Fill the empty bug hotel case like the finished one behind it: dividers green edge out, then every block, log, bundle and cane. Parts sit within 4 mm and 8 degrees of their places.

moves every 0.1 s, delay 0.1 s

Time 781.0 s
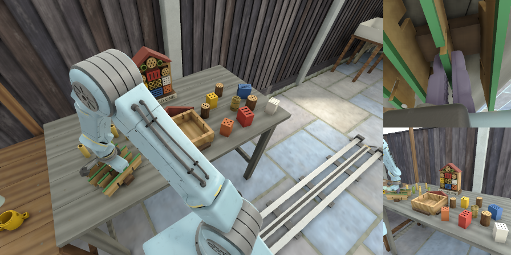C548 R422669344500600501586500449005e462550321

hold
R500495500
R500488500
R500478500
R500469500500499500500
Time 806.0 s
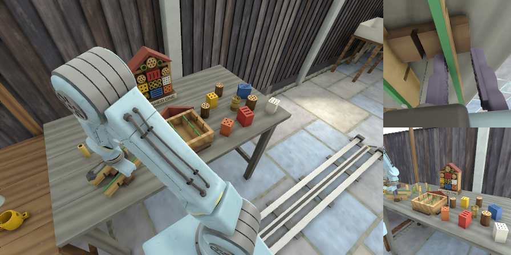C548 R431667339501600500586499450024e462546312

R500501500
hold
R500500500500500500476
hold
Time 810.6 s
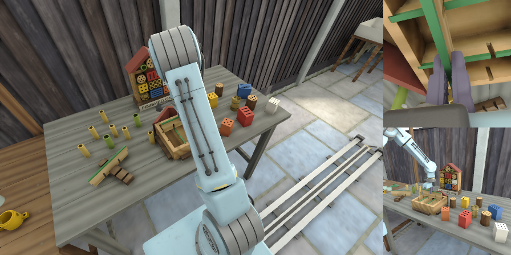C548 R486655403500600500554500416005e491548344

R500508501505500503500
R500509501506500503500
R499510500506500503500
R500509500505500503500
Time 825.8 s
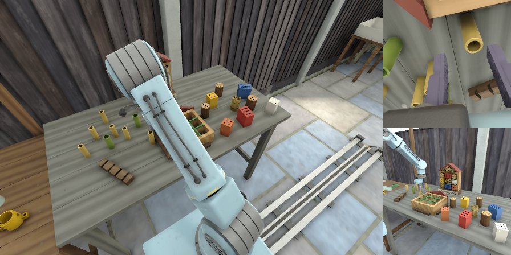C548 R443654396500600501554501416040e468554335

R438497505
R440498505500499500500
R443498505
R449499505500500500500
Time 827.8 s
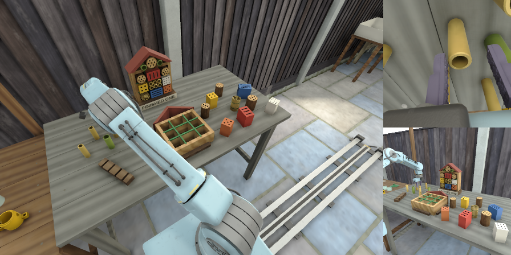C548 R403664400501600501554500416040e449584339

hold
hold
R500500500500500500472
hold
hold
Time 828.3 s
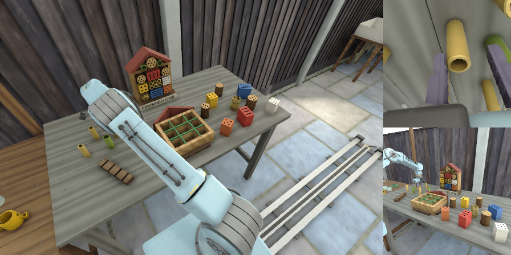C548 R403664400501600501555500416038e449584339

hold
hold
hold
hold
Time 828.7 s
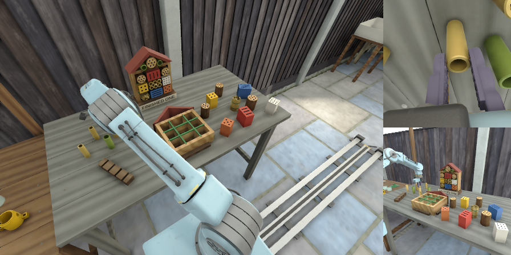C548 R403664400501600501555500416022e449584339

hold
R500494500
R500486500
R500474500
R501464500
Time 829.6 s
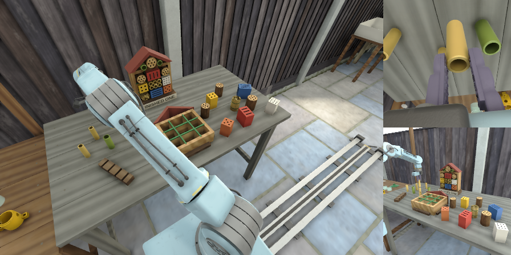C548 R406644399501600501555501416022e454570335

R548493497
R558497495
R562499494
R563499495
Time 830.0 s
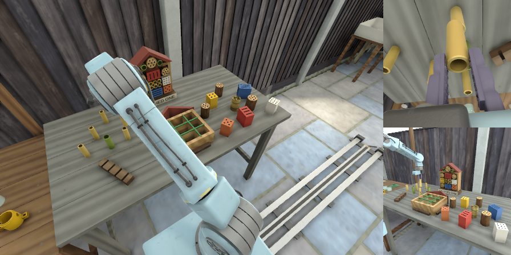C548 R428641398500600501555501416022e465555332

R563499495
R564498495
R564499495
R562499495
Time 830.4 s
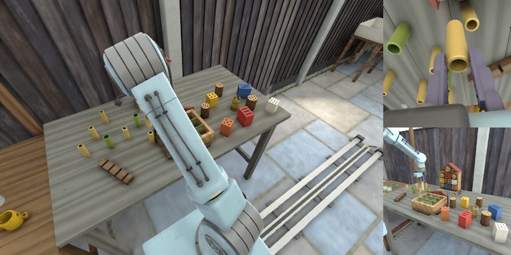C548 R452641396500600501555501416022e476546331

R557499495
R549499495
R537503497
R528507498
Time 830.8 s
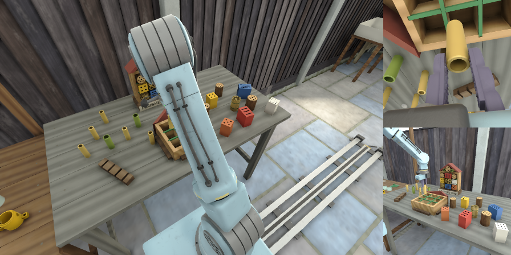C548 R480641394501600501555500416022e490538330

R515509499
R505509500
R501506500
R500502500
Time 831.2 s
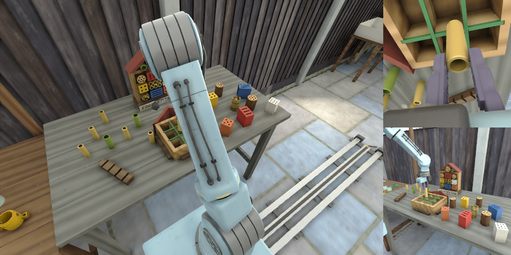C548 R485644393501600501555500416022e491539332

hold
hold
R499503501
R499506501
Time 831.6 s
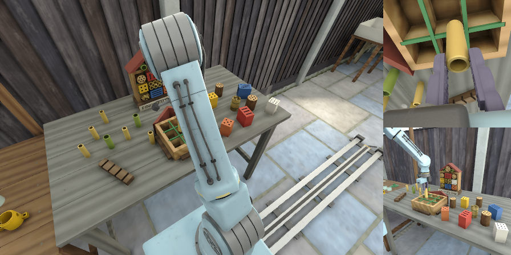C548 R485645393501600501555500416022e491539332

R499510501
R500513499
R500518499
R500522499
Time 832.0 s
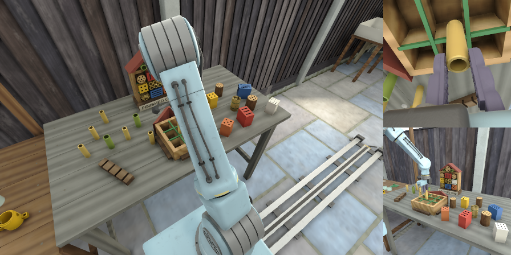C548 R485650393501600501555500416022e490541335

R500524498
R500524498
R500518499
R500511500500500501510
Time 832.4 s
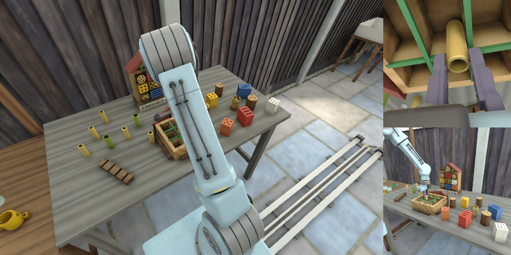C548 R485660393501600501555500416022e488546340

R500505500500500501506
R500502500
R500501500
hold
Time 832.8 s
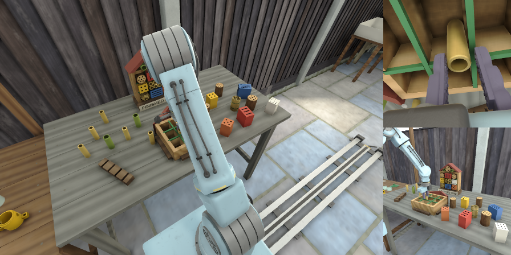C548 R485662393500600501555501416028e488547342

hold
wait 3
R500494501
R499488501500500500512
R496482500
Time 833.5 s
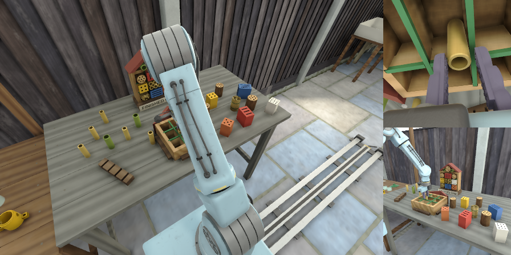C548 R485661393500600501555501416028e488547341

R492479499
R481485497
R468494494
R454499491
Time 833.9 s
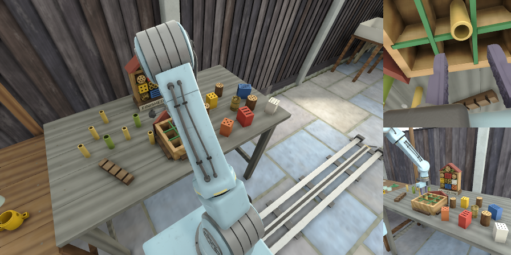C548 R479654392500600501554501416040e487543336

R446499488
R442500488
R439500488
R439500487
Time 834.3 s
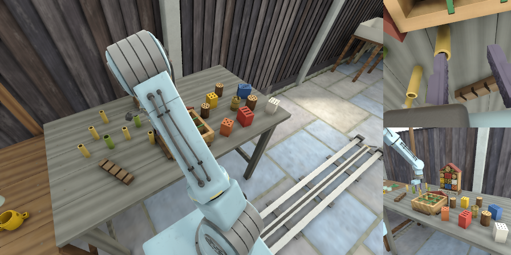C548 R455653387500600501555501416040e475546330

R439499487500500500500
R439499488
R439500488
R439500487500500500500
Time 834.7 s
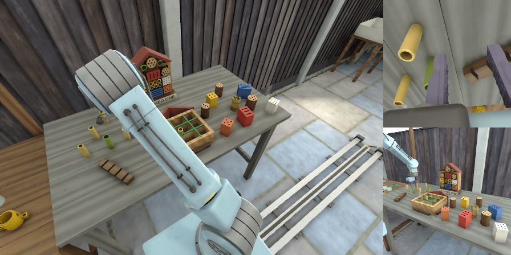C548 R428653381500600501554500416040e462552324

R440500487
R440500488
R440500488
R442500488
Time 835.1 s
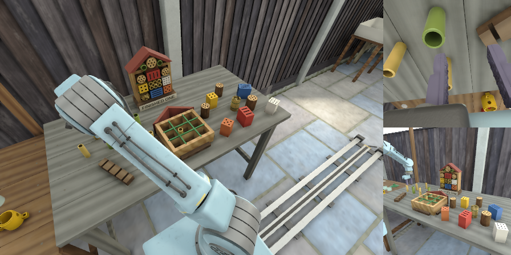C548 R401653375501600501554500416040e449563320

R448500490
R459502492
R469505494
R480507496
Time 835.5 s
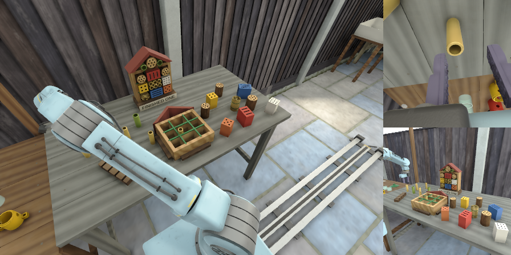C548 R380653371501600501554500416040e440578319

R489507498
R496503500
R499501500
hold
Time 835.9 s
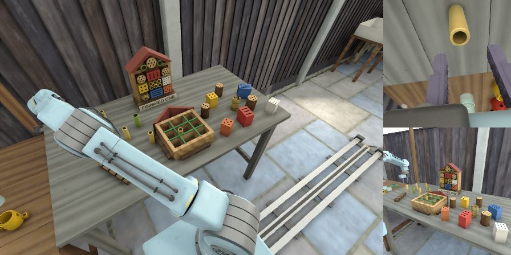C548 R376656370500600501554500416040e437584320

R500500500
R500501501
R502504501
R504509502
R505515501
R505520501
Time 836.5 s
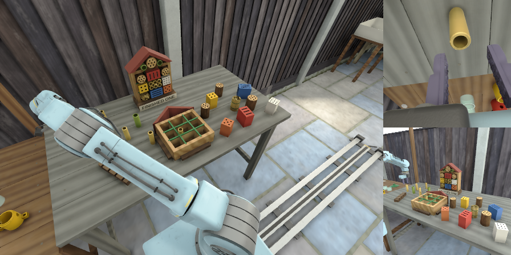C548 R376657370500600501554501416040e437584320

R503516499
R502510499
R500504498500499500500
R500502499
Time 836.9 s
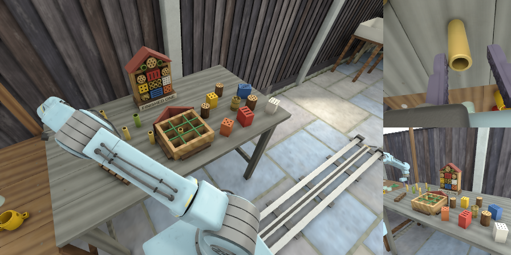C548 R378664370500600501554501416040e437586320

hold
R500500500500500500472
hold
hold
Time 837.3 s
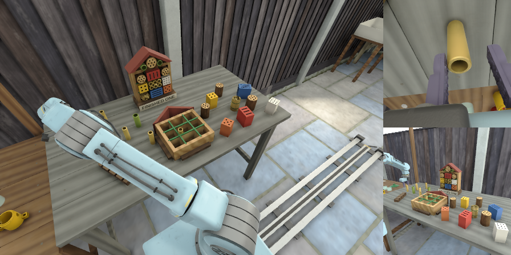C548 R378665370500600501555501417034e437586320

hold
hold
hold
hold
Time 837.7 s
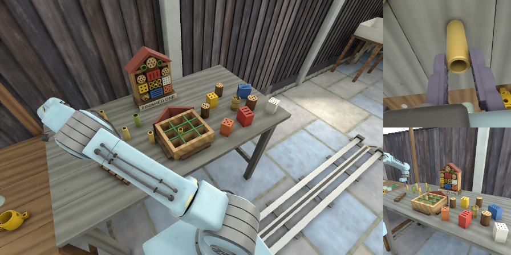C548 R378665370500600501555501416022e437586320

hold
R500495500
R500488500
R500476500
R500467500
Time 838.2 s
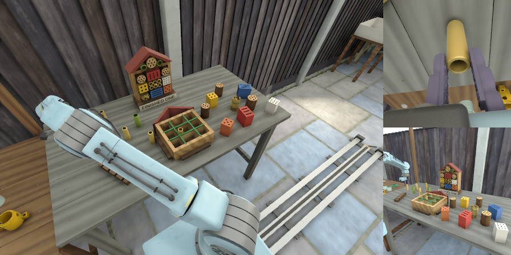C548 R378661370500600501555500416022e437584320

R501460500
R503459501
R512467503
R523479506
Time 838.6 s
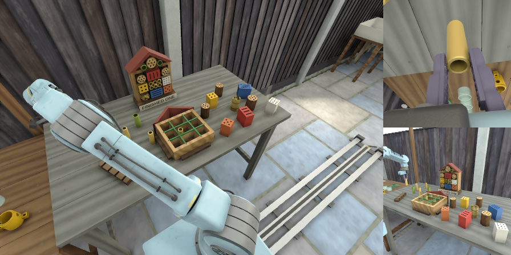C548 R379644370500600501555501416022e440577319

R537488509
R548495511
R554499512
R556499513
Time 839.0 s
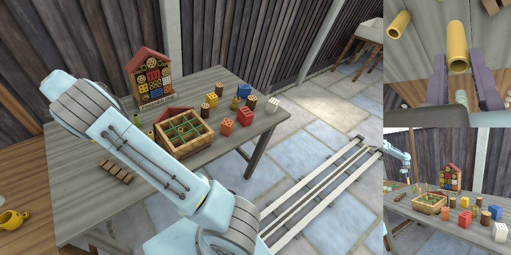C548 R396640375500600501555501416022e448563318

R559499513
R559499513
R558499513500501499500
R559498514
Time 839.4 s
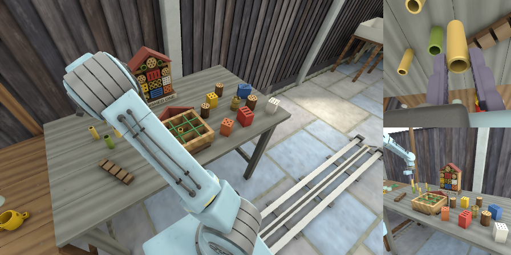C548 R422639380500600501555501417022e460551319

R558498514
R558499514
R558499513
R558499513
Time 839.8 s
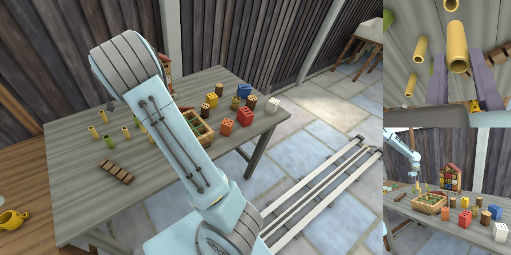C548 R448639387501600501554500416022e472543323

R559499513
R558499513
R553499512
R547499511
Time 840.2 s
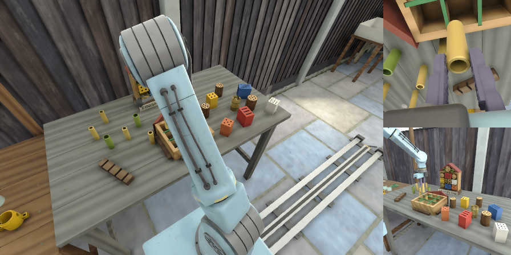C548 R474638393501600501554500416022e484539327

R539500509
R529502507
R517505504
R507507502
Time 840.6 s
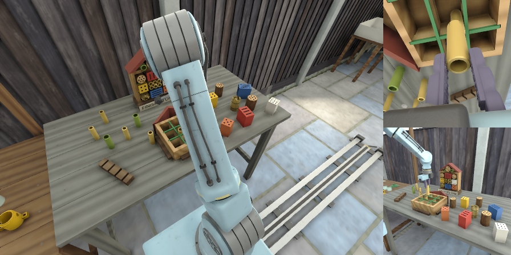C548 R489639396501600501554500416022e492538331

hold
R500501500
hold
hold
R500503500501500500500
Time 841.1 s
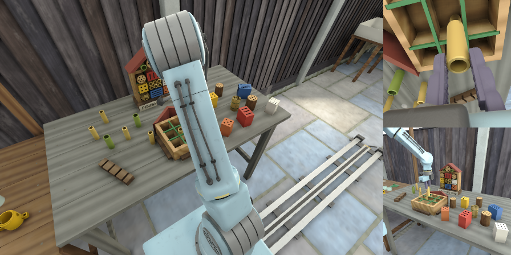C548 R490640397501600501554500416022e492538332

R500507500501500501500
R500510500
R500511501
R500515500
